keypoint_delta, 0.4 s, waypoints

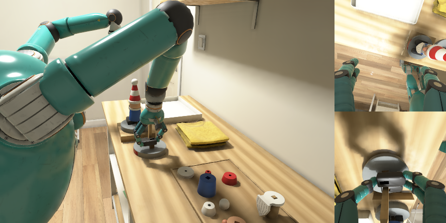R -55 438 840, -11 97 21, -92 -1 -40, 52, tips 0 -34 145, 12 34 147, -12 35 146. L -232 236 1145, 0 100 0, 52 0 -86, 126, tips 0 75 145, 12 -74 147, -12 -74 147. Base. Camera 499, 1 35 93, 100 -3 0

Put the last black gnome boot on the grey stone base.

R499509500488500494515501505t500516496i500488498m500487498 L500500500
